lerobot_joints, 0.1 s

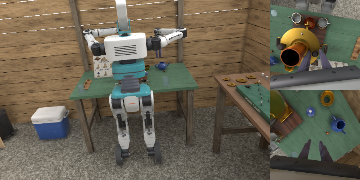R joints 98 58 -97 102 -86 89 1, 461 -300 958, 0 0 -100, 68 -74 0, 35. L joints 105 26 -92 109 105 -90 100, 385 62 1021, 0 -1 -100, -30 95 -1, 34. Torso joints 374. Base. Camera -1606 -114 1619, 89 4 -45, 0 -100 -10
{"right_j1.pos": 98.2, "right_j2.pos": 57.8, "right_j3.pos": -97.2, "right_j4.pos": 101.7, "right_j5.pos": -85.7, "right_j6.pos": 88.8, "right_j7.pos": 1.1, "right_grip.pos": 27, "left_j1.pos": 105.4, "left_j2.pos": 26.1, "left_j3.pos": -91.9, "left_j4.pos": 108.9, "left_j5.pos": 104.6, "left_j6.pos": -89.7, "left_j7.pos": 100.1, "left_grip.pos": 27, "t1.pos": 374.0, "forward.pos": 0.0, "left.pos": 0.0, "turn_left.pos": 0.0}

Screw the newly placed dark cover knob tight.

{"right_j1.pos": 98.2, "right_j2.pos": 57.8, "right_j3.pos": -97.3, "right_j4.pos": 101.8, "right_j5.pos": -85.7, "right_j6.pos": 88.8, "right_j7.pos": 1.1, "right_grip.pos": 27, "left_j1.pos": 105.6, "left_j2.pos": 26.1, "left_j3.pos": -92.2, "left_j4.pos": 108.9, "left_j5.pos": 104.7, "left_j6.pos": -89.5, "left_j7.pos": 105.2, "left_grip.pos": 27, "t1.pos": 373.8, "forward.pos": -0.2, "left.pos": 0.0, "turn_left.pos": 0.0}
